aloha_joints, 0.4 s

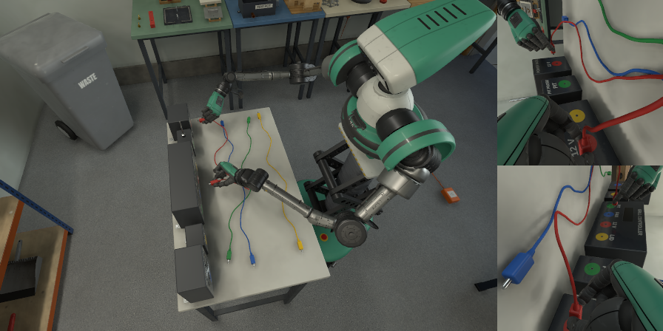R joints 34 45 -15 79 87 -55 -111, 637 -338 877, 75 -6 -66, 7 100 -1, 2, tips 15 36 124, 15 61 125, 7 45 63, -10 42 56, -22 42 51. L joints 49 26 -48 90 49 -42 -68, 632 14 889, 78 -1 -63, 3 100 1, 3, tips 15 -34 124, 16 -59 125, 6 -45 63, -10 -43 56, -22 -42 51. Torso joints 249. Base. Camera 620 569 1801, -12 -55 -83, -98 21 0
[0.852, 0.451, -0.843, 1.572, 0.860, -0.739, -1.179, 0.03, 0.015, -0.034, 0.124, 0.016, -0.059, 0.125, 0.006, -0.045, 0.063, -0.010, -0.043, 0.056, -0.022, -0.042, 0.051, 0.587, 0.782, -0.256, 1.371, 1.524, -0.956, -1.946, 0.02, 0.015, 0.036, 0.124, 0.015, 0.061, 0.125, 0.007, 0.045, 0.063, -0.010, 0.042, 0.056, -0.022, 0.042, 0.051, 0.249, 0.000, 0.000, 0.000]

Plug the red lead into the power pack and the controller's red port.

[0.921, 0.346, -0.906, 1.345, 1.053, -0.620, -1.459, 0.00, 0.017, -0.047, 0.120, 0.018, -0.048, 0.122, 0.006, -0.045, 0.063, -0.010, -0.043, 0.056, -0.021, -0.042, 0.051, 0.710, 0.691, -0.247, 1.100, 1.669, -1.120, -2.358, 0.00, 0.017, 0.050, 0.119, 0.017, 0.047, 0.120, 0.007, 0.045, 0.063, -0.010, 0.043, 0.056, -0.021, 0.041, 0.051, 0.249, 0.000, 0.000, 0.000]
